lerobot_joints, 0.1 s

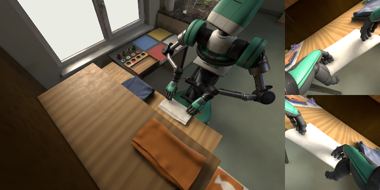R joints 16 42 -40 129 10 -66 54, 430 -90 21, 9 18 -98, 99 10 11, 57, tips 15 11 124, 21 83 125, 4 83 125, -12 83 121, -27 85 110. L joints 23 47 -48 128 10 -64 61, 435 88 21, 11 -18 -98, -99 10 -12, 57, tips 15 -11 125, 21 -83 126, 4 -83 126, -12 -84 122, -28 -85 109. Torso joints 223. Base. Camera 1034 194 949, -39 -43 -81, -68 73 -6
{"right_j1.pos": 15.7, "right_j2.pos": 41.9, "right_j3.pos": -40.0, "right_j4.pos": 128.7, "right_j5.pos": 9.5, "right_j6.pos": -66.4, "right_j7.pos": 53.8, "right_grip.pos": 60, "right_thumb_x.pos": 15.1, "right_thumb_y.pos": 10.5, "right_thumb_z.pos": 124.2, "right_index_x.pos": 20.9, "right_index_y.pos": 83.0, "right_index_z.pos": 125.0, "right_middle_x.pos": 4.0, "right_middle_y.pos": 83.0, "right_middle_z.pos": 125.0, "right_ring_x.pos": -12.5, "right_ring_y.pos": 83.4, "right_ring_z.pos": 121.1, "right_little_x.pos": -27.2, "right_little_y.pos": 85.4, "right_little_z.pos": 109.6, "left_j1.pos": 23.0, "left_j2.pos": 46.8, "left_j3.pos": -47.7, "left_j4.pos": 128.0, "left_j5.pos": 10.0, "left_j6.pos": -64.4, "left_j7.pos": 61.2, "left_grip.pos": 60, "left_thumb_x.pos": 14.7, "left_thumb_y.pos": -10.6, "left_thumb_z.pos": 124.6, "left_index_x.pos": 20.8, "left_index_y.pos": -82.7, "left_index_z.pos": 125.5, "left_middle_x.pos": 4.2, "left_middle_y.pos": -83.2, "left_middle_z.pos": 125.6, "left_ring_x.pos": -12.0, "left_ring_y.pos": -83.6, "left_ring_z.pos": 121.5, "left_little_x.pos": -27.6, "left_little_y.pos": -85.2, "left_little_z.pos": 109.4, "t1.pos": 223.3, "forward.pos": 0.0, "left.pos": 0.0, "turn_left.pos": 0.0}

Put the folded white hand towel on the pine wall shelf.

{"right_j1.pos": 12.7, "right_j2.pos": 42.6, "right_j3.pos": -40.2, "right_j4.pos": 129.3, "right_j5.pos": 3.5, "right_j6.pos": -62.2, "right_j7.pos": 55.6, "right_grip.pos": 60, "right_thumb_x.pos": 15.2, "right_thumb_y.pos": 11.0, "right_thumb_z.pos": 124.2, "right_index_x.pos": 20.8, "right_index_y.pos": 82.5, "right_index_z.pos": 125.0, "right_middle_x.pos": 3.9, "right_middle_y.pos": 82.1, "right_middle_z.pos": 125.0, "right_ring_x.pos": -12.5, "right_ring_y.pos": 82.8, "right_ring_z.pos": 121.1, "right_little_x.pos": -27.0, "right_little_y.pos": 85.3, "right_little_z.pos": 109.7, "left_j1.pos": 20.3, "left_j2.pos": 47.4, "left_j3.pos": -47.9, "left_j4.pos": 128.4, "left_j5.pos": 3.8, "left_j6.pos": -61.0, "left_j7.pos": 63.3, "left_grip.pos": 59, "left_thumb_x.pos": 14.8, "left_thumb_y.pos": -10.9, "left_thumb_z.pos": 124.6, "left_index_x.pos": 20.8, "left_index_y.pos": -81.8, "left_index_z.pos": 125.6, "left_middle_x.pos": 3.2, "left_middle_y.pos": -81.2, "left_middle_z.pos": 124.6, "left_ring_x.pos": -13.1, "left_ring_y.pos": -82.6, "left_ring_z.pos": 121.5, "left_little_x.pos": -27.5, "left_little_y.pos": -85.2, "left_little_z.pos": 109.4, "t1.pos": 223.1, "forward.pos": -0.2, "left.pos": 0.0, "turn_left.pos": 0.0}
